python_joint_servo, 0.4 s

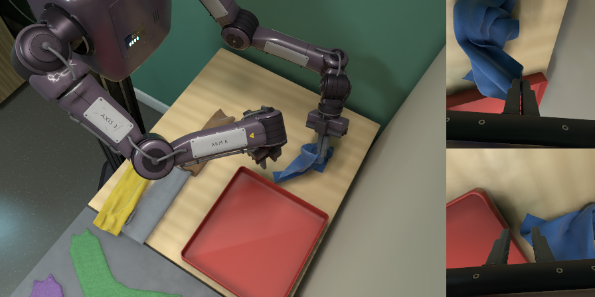R joints 52 3 -68 64 -76 -48 154, 497 55 893, 16 5 -99, 34 94 10, 30. L joints 32 8 8 56 -72 -52 -38, 620 157 913, 27 -50 -82, 94 -6 35, 2. Torso joints 857. Base. Camera 656 -490 1957, -24 42 -88, 84 54 2
right.servo_j([0.899, 0.049, -1.180, 1.119, -1.325, -0.833, 2.696])
right.gripper.move(0.030)
left.servo_j([0.558, 0.146, 0.133, 0.983, -1.263, -0.908, -0.660])
left.gripper.move(0.002)
torso.move(0.857)
base.move(0.000, 0.000, 0.000)

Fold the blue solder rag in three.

right.servo_j([0.901, -0.066, -1.114, 0.861, -1.263, -0.835, 2.797])
left.servo_j([0.597, 0.154, 0.141, 0.902, -1.278, -0.892, -0.677])
left.gripper.move(0.000)
